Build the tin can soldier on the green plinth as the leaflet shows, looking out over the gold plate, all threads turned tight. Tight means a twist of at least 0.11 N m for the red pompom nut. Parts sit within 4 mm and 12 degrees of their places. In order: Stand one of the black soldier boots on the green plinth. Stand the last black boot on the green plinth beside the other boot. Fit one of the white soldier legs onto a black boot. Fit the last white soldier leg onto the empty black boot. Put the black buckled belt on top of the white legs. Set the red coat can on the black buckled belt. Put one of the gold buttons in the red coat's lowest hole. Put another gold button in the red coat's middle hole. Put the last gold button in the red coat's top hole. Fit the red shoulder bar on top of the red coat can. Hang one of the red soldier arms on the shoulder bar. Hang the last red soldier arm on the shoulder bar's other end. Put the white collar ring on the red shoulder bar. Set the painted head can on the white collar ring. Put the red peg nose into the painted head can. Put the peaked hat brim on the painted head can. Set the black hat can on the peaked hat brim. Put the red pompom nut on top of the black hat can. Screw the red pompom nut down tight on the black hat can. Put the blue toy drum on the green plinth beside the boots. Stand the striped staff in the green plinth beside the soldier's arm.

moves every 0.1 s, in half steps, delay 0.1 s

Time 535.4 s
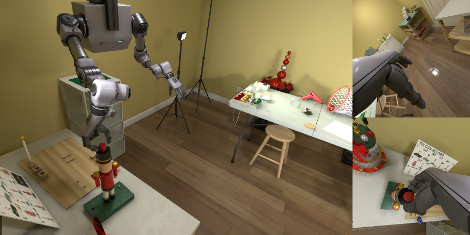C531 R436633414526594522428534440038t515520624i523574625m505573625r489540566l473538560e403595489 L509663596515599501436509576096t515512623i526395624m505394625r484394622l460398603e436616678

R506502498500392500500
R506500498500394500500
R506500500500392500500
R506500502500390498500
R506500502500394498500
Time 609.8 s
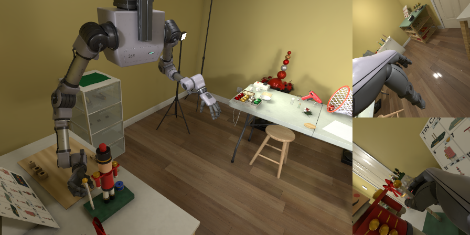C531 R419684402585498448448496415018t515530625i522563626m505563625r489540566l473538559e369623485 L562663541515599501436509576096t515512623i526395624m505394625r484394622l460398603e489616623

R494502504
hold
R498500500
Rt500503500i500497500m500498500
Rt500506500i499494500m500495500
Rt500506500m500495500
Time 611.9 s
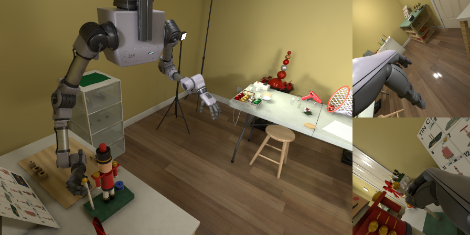C531 R418684403585497448448497415004t515537625i521556626m505556625r488541558l473538553e369623485 L562663541515599501436509576096t515512623i526395624m505394625r484394622l460398603e489616623

R504498500500500504500m500495498r500501499l500501499
R506498498502500506500
R506498498502500506500
R506498498502500506500
R506498498502500508500
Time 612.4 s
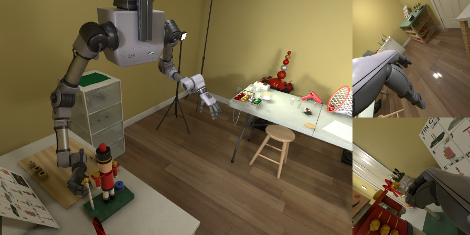C531 R419684403585500448448496415004t515537625i521556626m505556625r488542556l472540552e368623485 L562663541515599501436509576096t515512623i526395624m505394625r484394622l460398603e489616623

R506498498502500506500
R504500498502500504500
hold
R500502500
hold
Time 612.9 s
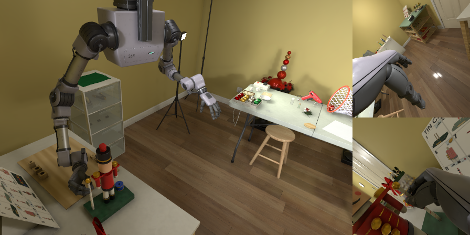C531 R420684402585505448448495415004t515537625i521556626m505556625r488542556l472540552e367622486 L562663541515599501436509576096t515512623i526395624m505394625r484394622l460398603e489616623

R500500500
hold
Rt501511496i499493497r500501499l500501499
Rt501509497i500494498m500496498
R498502500t500508497m500497498
Rt501507498i500495499r500500501l500500501
Rm500498499r500499502l500499501
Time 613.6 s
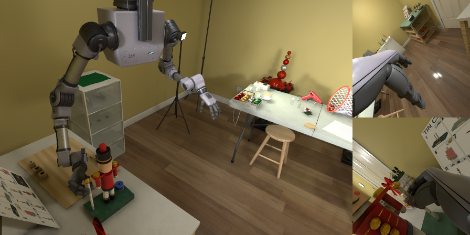C531 R420684402585505448448495415005t515537624i521556626m505557625r488543556l472540551e367622486 L562663541515599501436509576096t515512623i526395624m505394625r484394622l460398603e489616623

Rl500499502
Rt500506498r500499502
hold
Rr500500502l500499501
Ri500496498r500500501
R502500498t500505499m500498499r500500501l500499501
R502500498502500502500r500499501l500500501
R502500498i500496499l500500501
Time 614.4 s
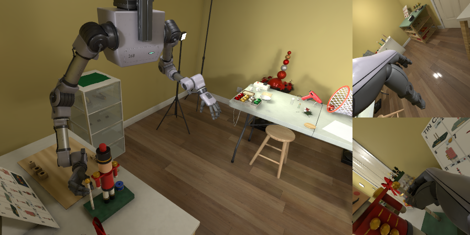C531 R420684402585505448448495415005t515536624i521556626m505557625r488542559l473538554e367622486 L562663541515599501436509576096t515512623i526395624m505394625r484394622l460398603e489616623

Rt500505499i500497499m500499500r500499501l500500501
Rr500500501l500500501
Rr500500501l500500501
Rt500504499r500500501
hold
Rt500503499i500497499
Rt500501500i500499500m500499500
Rt500499500i500501500m500501500
hold
Rt500499500i500501500m500502500
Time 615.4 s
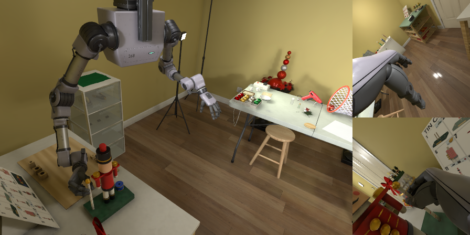C531 R420684402585506448448495415008t514535625i521558626m505558625r489541562l473539556e367622486 L562663541515599501436509576096t515512623i526395624m505394625r484394622l460398603e489616623

Rt500499500i500501500
Rt500497500i500503500m500503500
Rt500495500i501506500m500505500r500500501l500500501
Rr500500503l500499502
Rt501498500l500499503
Rr500499503
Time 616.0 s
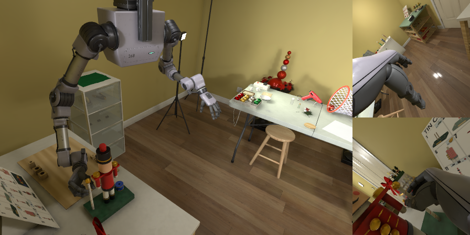C531 R420684402585506448448495415018t514530625i522563626m505563626r489541564l473538557e367622486 L562663541515599501436509576096t515512623i526395624m505394625r484394622l460398603e489616623

Rl500500502
Rr500500501
hold
hold
R498500502
R496500504
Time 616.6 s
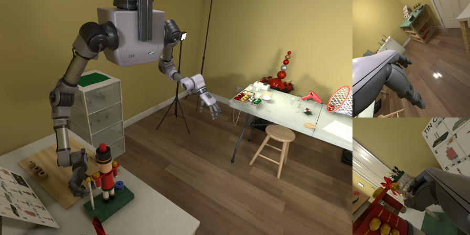C531 R420684402585506448448495415019t515530625i522564626m505564626r489540566l473538560e367622486 L562663541515599501436509576096t515512623i526395624m505394625r484394622l460398603e489616623

R494500504
R494498504
R494498504
R494500502
hold
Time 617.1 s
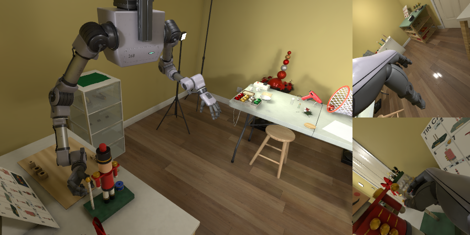C531 R419684403585506448448495415019t515530625i522564626m505564626r489540566l473538560e366621486 L562663541515599501436509576096t515512623i526395624m505394625r484394622l460398603e489616623

hold
R500500498
hold
R500500496
hold
hold
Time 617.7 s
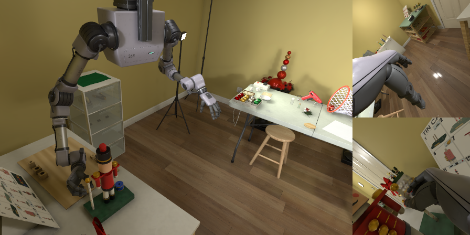C531 R418684402585506448448495415019t515530625i522564626m505564626r489540566l473538560e366621486 L562663541515599501436509576096t515512623i526395624m505394625r484394622l460398603e489616623

hold
hold
hold
R492498506
R484498511
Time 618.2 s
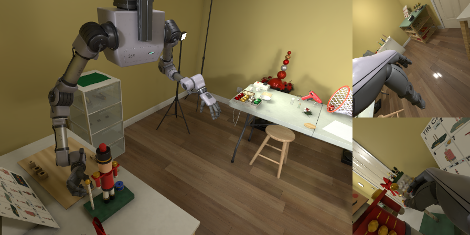C531 R418684402585506448448495415019t515530625i522564626m505564626r489540566l473538560e366621486 L562663541515599501436509576096t515512623i526395624m505394625r484394622l460398603e489616623

R469498519
R459498527
R445496534t500497500i500502500m500503500
R435496538t500500499i500500499m500500499
R435496538t500497500i500503500m500503500
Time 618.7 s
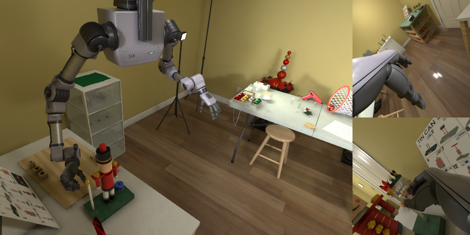C531 R405683410585506448448495415021t515529625i522565626m505565625r489540566l473538560e358616490 L562663541515599501436509576096t515512623i526395624m505394625r484394622l460398603e489616623

R441496536t500500499i500501500m500501500
R457498527t500496500i500504500m500504500
R471498517t500494500i501505500m500505500
R490498508t500495500
hold
